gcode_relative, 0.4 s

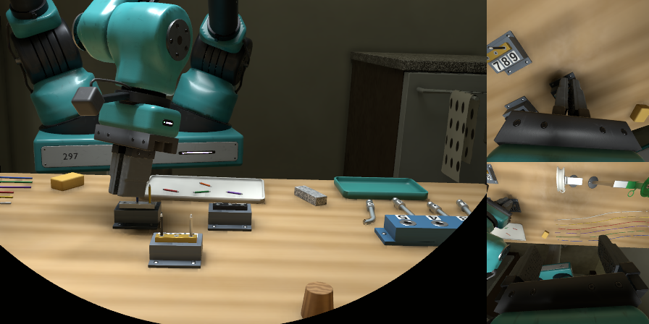R 643 -309 1145, 0 0 -100, 0 -100 0, 94. L 703 -70 874, 16 -19 -97, -77 -63 0, 6. Camera 1346 -107 1067, -93 27 -24, 27 96 3

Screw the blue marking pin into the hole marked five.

T2 G91 G1 X3.1 Y7.6 Z-0.1 A-0.1 B-0.3 C30.5 S7.8
